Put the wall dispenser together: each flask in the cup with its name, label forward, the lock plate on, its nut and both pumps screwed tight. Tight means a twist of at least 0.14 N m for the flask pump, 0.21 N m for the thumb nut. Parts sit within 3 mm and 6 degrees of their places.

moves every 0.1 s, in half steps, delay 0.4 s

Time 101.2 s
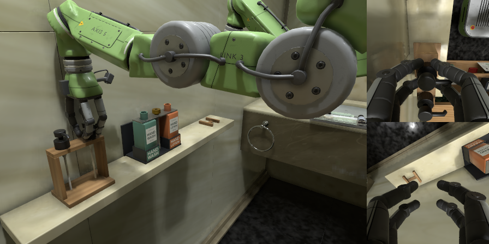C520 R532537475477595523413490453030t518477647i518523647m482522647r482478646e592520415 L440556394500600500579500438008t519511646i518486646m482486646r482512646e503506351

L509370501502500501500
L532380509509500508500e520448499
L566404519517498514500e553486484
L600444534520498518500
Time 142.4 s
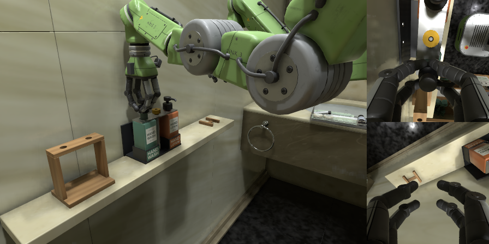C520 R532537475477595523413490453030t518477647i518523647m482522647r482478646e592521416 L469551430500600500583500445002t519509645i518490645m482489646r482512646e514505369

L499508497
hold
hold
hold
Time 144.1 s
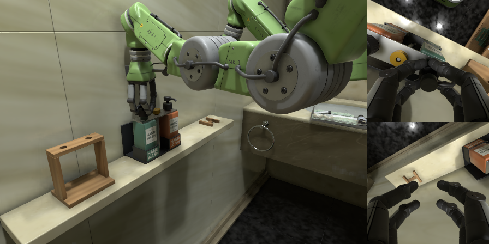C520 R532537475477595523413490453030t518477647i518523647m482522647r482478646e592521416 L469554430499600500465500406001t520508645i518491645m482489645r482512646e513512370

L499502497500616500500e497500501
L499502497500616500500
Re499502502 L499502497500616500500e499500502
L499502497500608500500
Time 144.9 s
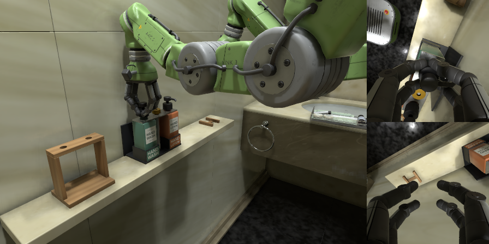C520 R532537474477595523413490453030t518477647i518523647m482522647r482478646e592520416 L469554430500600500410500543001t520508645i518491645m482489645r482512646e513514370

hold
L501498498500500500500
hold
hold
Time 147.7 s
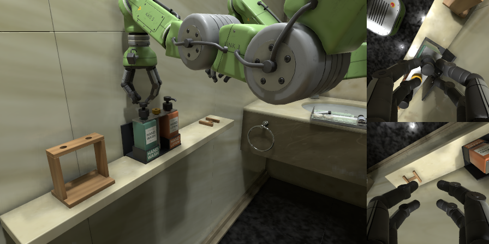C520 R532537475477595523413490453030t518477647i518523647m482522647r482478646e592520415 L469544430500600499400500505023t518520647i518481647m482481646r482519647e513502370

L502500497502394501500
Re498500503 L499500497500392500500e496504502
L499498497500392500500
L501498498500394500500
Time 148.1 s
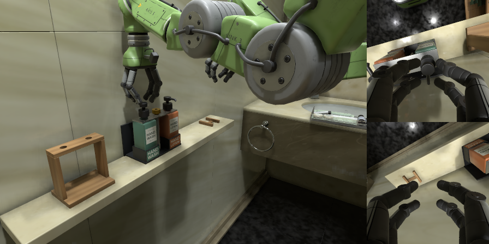C520 R532537475477595523413490453030t518477647i518523647m482522647r482478646e592520415 L469544430500600499425500434023t518520647i518481647m482481646r482519647e514497369

L501498498500394500500
L502498497500394500500
L502510497500406500500
L502546497502444501500
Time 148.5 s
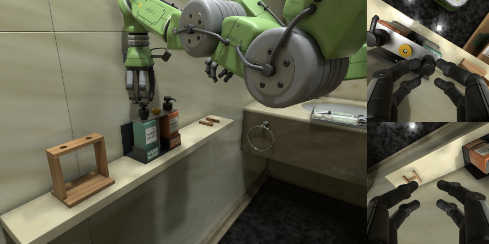C520 R532537475477595523413490453030t518477647i518523647m482522647r482478646e592520416 L469545430500600500502500400023t518520647i518481647m482481646r482519647e514495368

L502572497500480500500
L502552497
L501516498
hold
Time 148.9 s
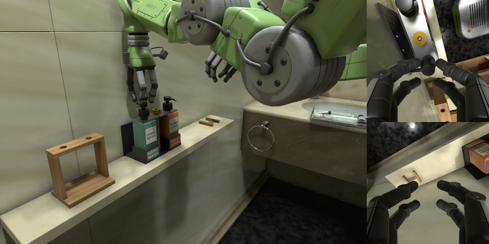C520 R532537475477595523413490453030t518477647i518523647m482522647r482478646e592520416 L469546430500600500565500424023t518520647i518481647m482481646r482519647e514493368

hold
L502494497502500501500t500495499i500504500m500503500r500496500
L501494498t500494499i500505500m500504500r500495500e501508498
Re496500502 L501494498502502501500t500494500i500505500m500504500r500495500e500514500
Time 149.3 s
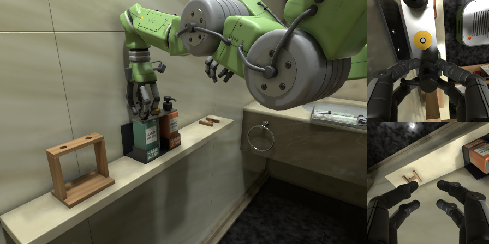C520 R532537475477595523413490453030t518477647i518523647m482522647r482478646e592520416 L469555430501600499568499427023t518520647i518481647m482481646r482519647e515497368

Lt500495500i500505500m500504500r500495500
Lt500495500i500505500m500504500r500495500
L502500497500508500500t500499500i500506500m500501500r500499500
L502500497500544500500t500496498i500506497m500506498r500494497
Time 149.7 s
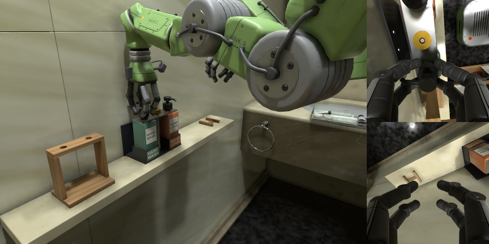C520 R532537475477595523413490453030t518477647i518523647m482522647r482478646e592521416 L469554430500600500568500426015t518515646i518484647m482483646r482516647e515498367

L501500498500582500500t500490495i500514493m500514494r500485493
L501500498499602502500t500488495i500516492m500516493r500482492
L501498498499608502500t500488495i500517492m500517492r500480491
L501498498500608500500t500488494i500518491m500519491r500479490
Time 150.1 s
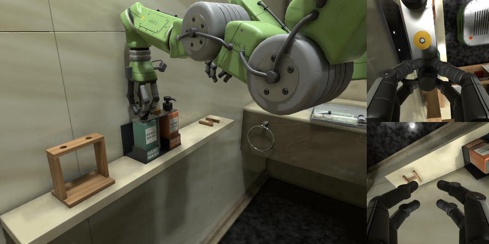C520 R532537475477595523413490453030t518477647i518523647m482522647r482478646e592520416 L469554430500600500566501425010t518512647i518487648m482485647r482514647e515499367

L501498498500608500500t499488494i500519490m500521490r500477489
L501496498500608500500
L502496497500608500500t499490495
L502496497500608500500
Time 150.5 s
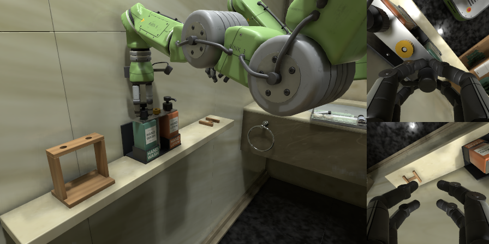C520 R532537475477595523413490453030t518477647i518523647m482522647r482478646e592521416 L469555430499600500506500400002t519508645i518490645m482487646r482513646e515502367

L502498497500608500500
L501498498500608500500
L501496498499606502500
L501498498499608502500
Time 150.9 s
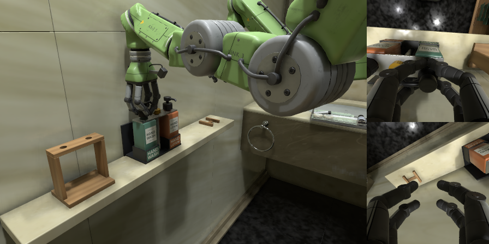C520 R532537475477595523413490453030t518477647i518523647m482522647r482478646e592520416 L469555430500600500435500424000t519506644i518491645m482488645r482513646e515506368

L502498497500608500500
L502498497500608500500
L502498497499600502500
L501496498499564502500
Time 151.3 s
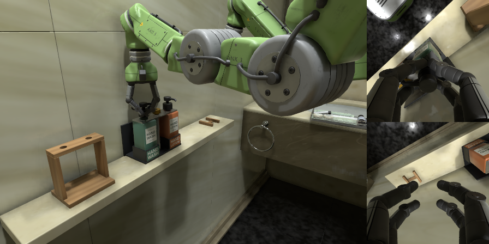C520 R532537475477595523413490453030t518477647i518523647m482522647r482478646e592520416 L469555430499600500400500491000t519506644i518491645m482488645r482513646e514509368

L501496498500526500500
hold
hold
hold
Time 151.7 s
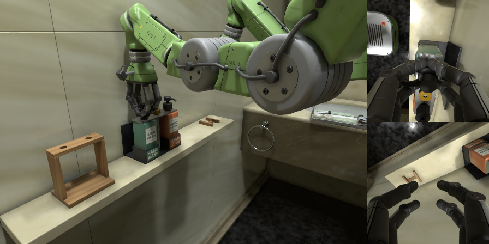C520 R532537475477595523413490453030t518477647i518523647m482522647r482478646e592520416 L469555430499600501421499562000t520506644i518491645m482488645r482513646e514513369

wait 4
Lt499492496i500516492m500517492r500480490
L503494499500498500500t499500499i500506497m500508496r500490495
L503494499500496500500t499510502i500494501m500497501r500502500
L501488498500494500500t499512502i500490502m500493501r500506500
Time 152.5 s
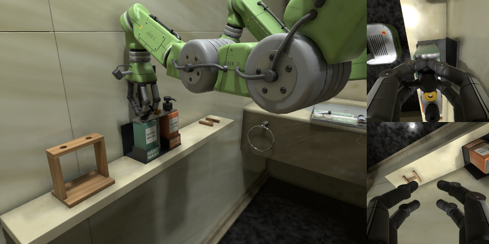C520 R532537475477595523413490453030t518477647i518523647m482522647r482478646e592520416 L469555430500600501429499570000t520506644i518491645m482488645r482513646e513513369

L503456499500490500500t499512502i500489502m500493501r500506500
Re499502502 L504426498500478500500t499508501i500491501m500494501r500505500e498438503
L502440497500446500500t500502500i500495500m500498500r500502500
L501476496500414500500t500499500i500499500
L501502496500398500500i500502500m500501500
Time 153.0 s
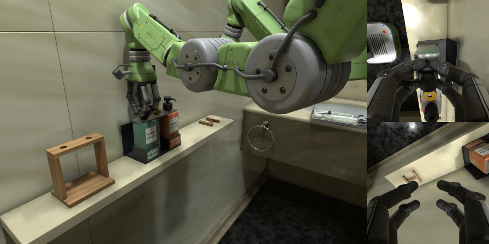C520 R532537475477595523413490453030t518477647i518523647m482522647r482478646e592520416 L469554430500600500427500568011t519514646i518487646m482485646r482516646e513512369

L499500497500394500500
L502500497500392500500
L502498497501392498500
L502498497501394498500e497490501
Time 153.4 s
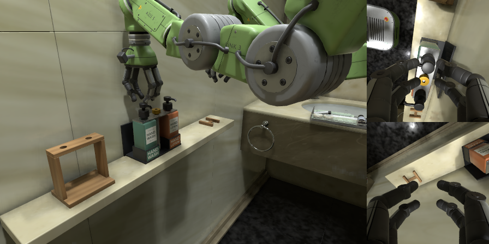C520 R532537475477595523413490453030t518477647i518523647m482522647r482478646e592521416 L469544430499600501404499530025t518520647i518479647m482480647r482520646e514501369

L501496498500394500500e495502504
L501498498500392500500
L501498498502392501500e500496500
L501498496502394501500e498498499
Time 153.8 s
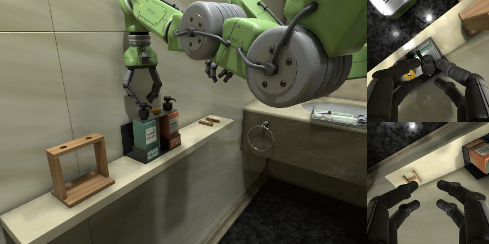C520 R532537475477595523413490453030t518477647i518523647m482522647r482478646e592521416 L469544430500600500411500455022t518519647i518481647m482481647r482520646e514497368

L502500497501394498500e497502501
L502498497501392498500e496502502
L501500498501392498500e497500501
L499498497500392500500e499500502
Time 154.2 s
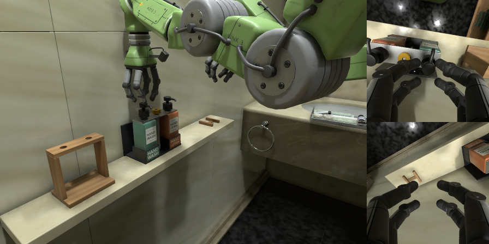C520 R532537475477595523413490452030t518477647i518523647m482522647r482478646e592521416 L469544430499600500458500409022t518519647i518481647m482481647r482520646e514497368

L499504497500400500500
L502540497500436500500
L501570498502474501500
Re499498502 L502558497e501544498
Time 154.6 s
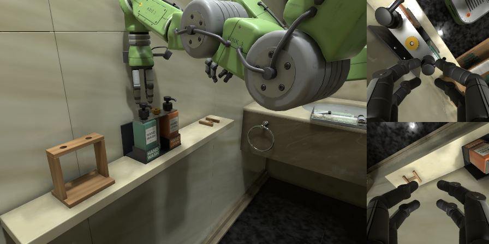C520 R532537475477595523413490453030t518477647i518523647m482522647r482478646e592521416 L469544430500600500542500409022t518519647i518481647m482481647r482520646e514497368

L501520498
hold
hold
Lt500497500i500503500m500503500r500498500
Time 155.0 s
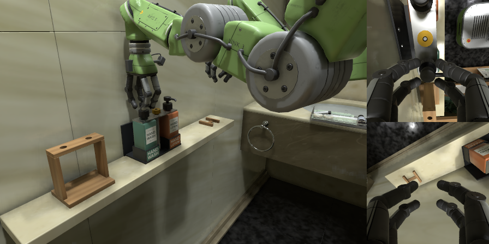C520 R532537475477595523413490453030t518477647i518523647m482522647r482478646e592521416 L469552430500600500573500432022t518519647i518481647m482481647r482520646e515500368

L501498496500502500500t500495500i500505500m500505500r500496500
Lt500495500i500505500m500505500r500496500
Lt500495500i500505500m500505500r500496500
L501498498500502500500t500495500i500505500m500506500r500496500
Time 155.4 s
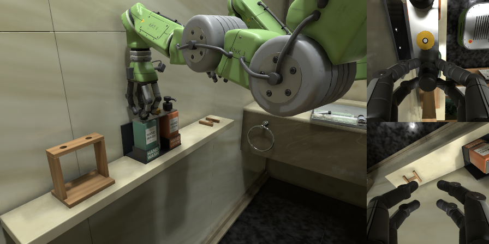C520 R532537475477595523413490453030t518477647i518523647m482522647r482478646e592521416 L469554430499600501573501432021t518518647i518481647m482481647r482519646e515503367

L501498498500510500500t500499500i500506500m500501500r500496501
L501498498500544500500t500498499i500502499m500502499r500499500
L501500498500584500500t500493497i500510496m500510496r500491497
L502500497500606500500t500487494i500518491m500519491r500483491
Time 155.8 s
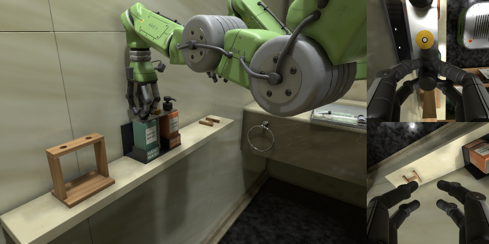C520 R532537475477595523413490453030t518477647i518523647m482522647r482478646e592521416 L469554430499600500572501431012t518513647i518486647m482486647r482515646e515503367

L502498497500610500500t500483492i500523488m500524488r500477488
L501498498499610502500t499485493m500521489
L501496498499610502500t499487494r500480491
L502496497500610500500i500520490m500519491
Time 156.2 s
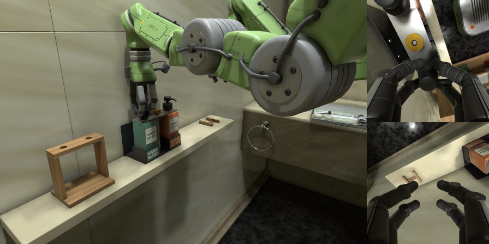C520 R532537475477595523413490453030t518477647i518523647m482522647r482478646e592521416 L469555430499600500539501408007t519511646i518488647m482488647r482514647e515505368

L502496497500610500500r500481491
L502496497499610502500
L501496498499610502500
L501498498499610502500
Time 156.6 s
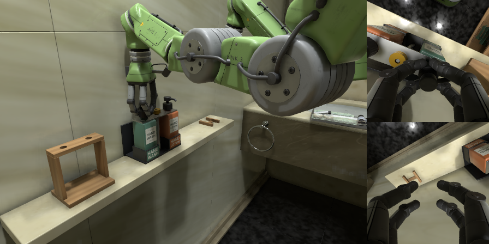C520 R532537475477595523413490453030t518477647i518523647m482522647r482478646e592521416 L469555430499600500463500407003t520509645i518490645m482491645r482511645e514508368

L502498497500610500500
L502496497500610500500
L499496497500610500500
L501496498499610502500e498500503
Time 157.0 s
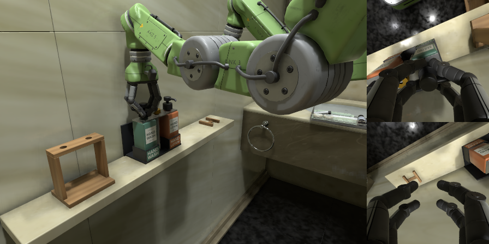C520 R532537475477595523413490453030t518477647i518523647m482522647r482478646e592521416 L469555430499600500405499470003t520509645i518490645m482491645r482511645e514512369

L502498497499604502500
L502496497502566501500
L502496497502526501500
L501496498
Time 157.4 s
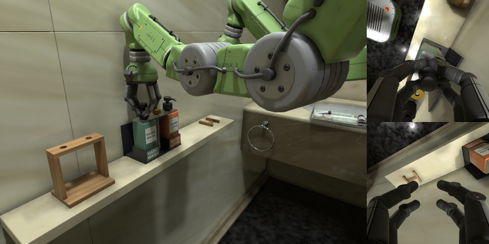C520 R532537475477595523413490453030t518477647i518523647m482522647r482478646e592521416 L469555430500600500407500537003t520509645i518490645m482491645r482511645e513515370

L501496498500500500500
hold
Lt498487494i501520490m501519491r501481490
Lt499490495i501515493m501514493r501485493
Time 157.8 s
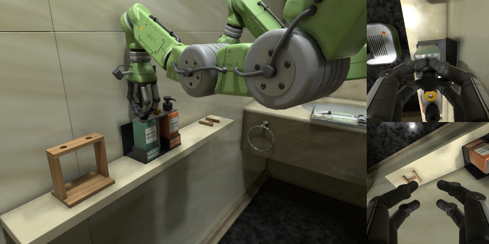C520 R532537475477595523413490453030t518477647i518523647m482522647r482478646e592521416 L469555430499600500429499570003t520509645i518490645m482491645r482511645e513515370

Lt499497499i500505498m500505498r500495498
L502496497500498500500t500501500i500499500m500499500r500501500
L502498497500496500500t500501500i500499500m500499500r500501500
L501490498500492500500t500501500i500499500m500499500r500501500
L501456498500486500500t500502500i500499500m500498500r500502500
L501424498502476501500t499506500i500495500m500494500r500505500
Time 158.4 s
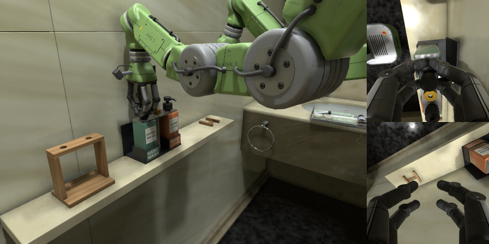C520 R532537475477595523413490453030t518477647i518523647m482522647r482478646e592521416 L469555430500600500429500570004t520509646i518490646m482491646r482512645e513515370

L502436497502446501500t499507500i500494500m500493500r500506500
L503476495500414500500t499505500i500495500m500494500r500504500
L502498497499398497500
L501500498501394498500m500499500
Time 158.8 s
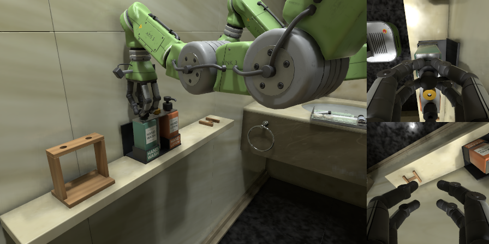C520 R532537475477595523413490453030t518477647i518523647m482522647r482478646e592521416 L469552430500600500425500566010t520512646i518487646m482487646r482515646e513513370

L499500497500392500500
L501500496500392500500
L502498497500394500500
L502498497500394500500
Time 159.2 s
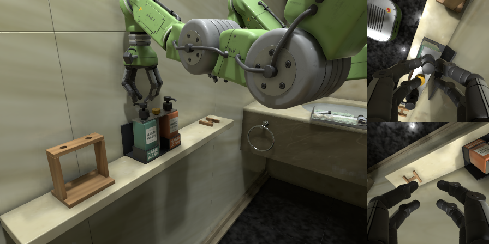C520 R532537475477595523413490453030t518477647i518523647m482522647r482478646e592521416 L470544430500600500400500509021t519518646i518482646m482481646r482519646e513503369

L501498498503394499500r500500501e500484500
L501500498503394499500e498498499
L499500497501392498500e496502502
L501498498500392500500e499500502
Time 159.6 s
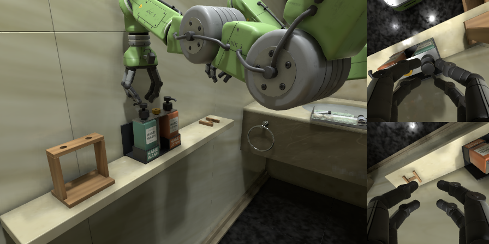C520 R532537475477595523413490453030t518477647i518523647m482522647r482478646e592521416 L469544430499600500416499445021t519518646i518482646m482481646r482519646e514499368

L502498497500392500500e499502502
L502498497500394500500e500500500
L502498497501394498500e497500501
L501504498500400500500e498502499
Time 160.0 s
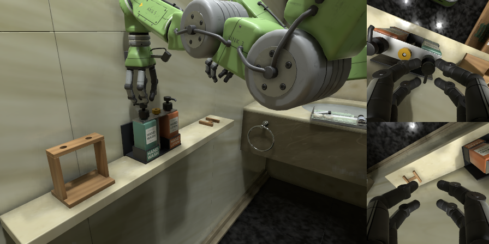C520 R532537475477595523413490453030t518477647i518523647m482522647r482478646e592521416 L469544430500600500488500401021t519518646i518482646m482481646r482519647e514497368

L499540497500434500500
L499570497
L501558496
L501522498502500501500
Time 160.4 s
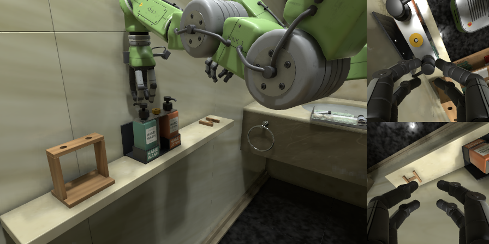C520 R532537475477595523413490453030t518477647i518523647m482522647r482478646e592520416 L469544430500600500552500414021t519518646i518482646m482481646r482519647e514497368

hold
hold
Lt500498501i500502501m500502501r500497500
L503498499500502500500t500496501i500504501m500504501r500494500
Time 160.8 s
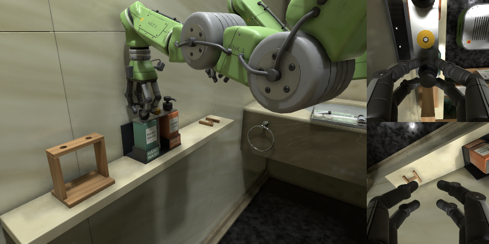C520 R532537475477595523413490453030t518477647i518523647m482522647r482478646e592521416 L469554430500600500574500433021t519518646i518481646m482481646r482519647e514503368

Li500505500m500505500
L501498498500502500500t500494500i500506500m500506500r500494500
L502498497t499494500i500506500m500506500r500494500
L502498497500510500500t499499499i500501499m500506499r500499499
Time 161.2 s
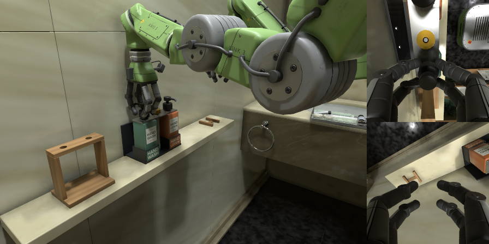C520 R532537475477595523413490453030t518477647i518523647m482522647r482478646e592521416 L469555430499600500574501433021t519518646i518482646m482481646r482519647e515503367

L502498497500546500500t500498499i500503499m500503499r500497499
L501500498500586500500t500492496i500512495m500511495r500488495
L501500498500608500500t500486494i500520491m500518491r500480491
L501498498500612500500t500483493i500524489m500522489r500476489
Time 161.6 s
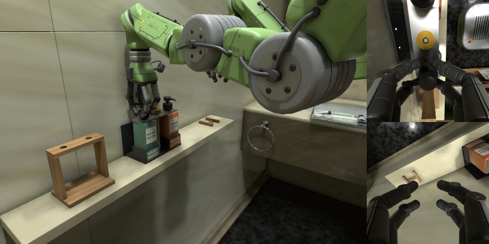C520 R532537475477595523413490453030t518477647i518523647m482522647r482478646e592521416 L469555430500600500573500432011t519513647i518486648m482486647r482514648e515503368

L502498497500614500500t500484492i500523488m500522489r500477488
L502496497500614500500t499485493r500479489
L502496497499614502500
L501496498501612503500
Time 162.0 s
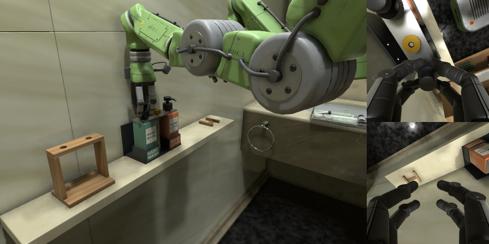C520 R532537475477595523413490453030t518477647i518523647m482522647r482478646e592521416 L469555430500600500521500402006t519510646i518489646m482489646r482510646e514506368

L503496499500612500500
L501496498500612500500
L501496498500612500500
L502496497502612501500
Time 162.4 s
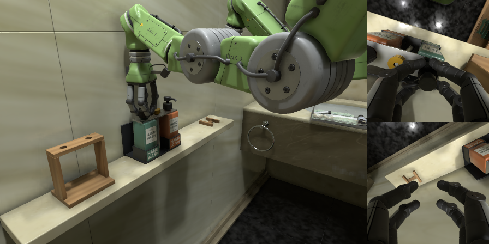C520 R532537475477595523413490453030t518477647i518523647m482522647r482478646e592521416 L469555430500600500452500412004t519509646i518489646m482490646r482510646e514509368

L502496497501614503500
L502498497499614502500
L501498498500612500500e497504505
L501498498500606500500
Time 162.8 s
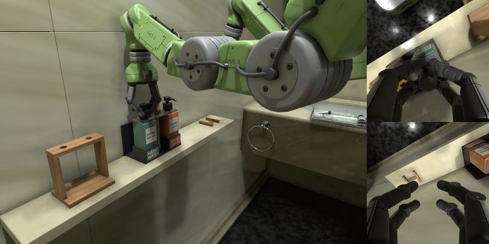C520 R532537475477595523413490453030t518477647i518523647m482522647r482478646e592521416 L469555430500600500404500473004t519509646i518489646m482490646r482510646e514512369

Re499502502 L502496497500568500500e500496500
L504496498500528500500
hold
hold
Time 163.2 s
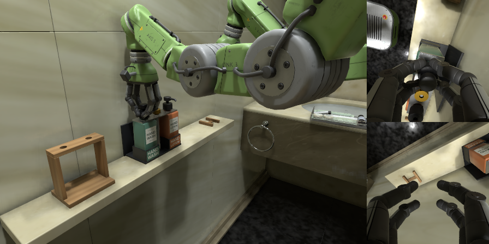C520 R532537475477595523413490453030t518477647i518523647m482522647r482478646e592521416 L469555430500600500414500551004t519509646i518489646m482490646r482510646e513515370

L501496498502504501500
L501496498502508501500
L501496498503510499500
L501496498501510498500
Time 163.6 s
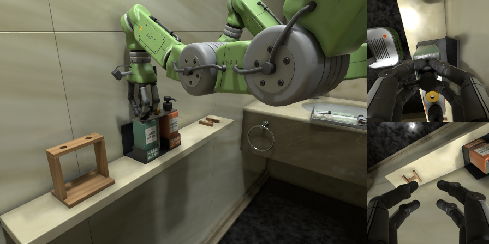C520 R532537475477595523413490453030t518477647i518523647m482522647r482478646e592521416 L469555430500600500433500574004t520509646i518489646m482491645r482510646e513515370

L501496498500510500500
L501496498500510500500
L502496497502510501500
L502496497503510499500
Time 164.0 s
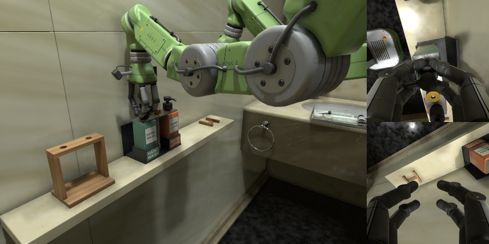C520 R532537475477595523413490453030t518477647i518523647m482522647r482478646e592521416 L469555430499600500436499577004t520509646i518489646m482491645r482509646e513515370

L501496498501510498500
L501496498500512500500
L503496499502512501500
L503496499502510501500
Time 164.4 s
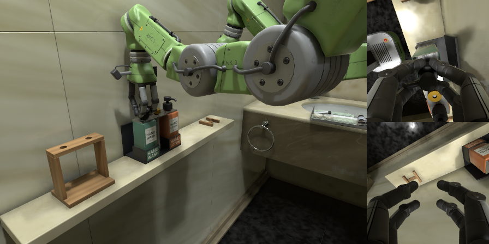C520 R532537475477595523413490453030t518477647i518523647m482522647r482478646e592521416 L469555430499600500441500581004t520509646i518489646m482491645r482509646e513515370

L501496498501510498500
L501496498501512498500
L501496498503512499500
L501496498503512499500
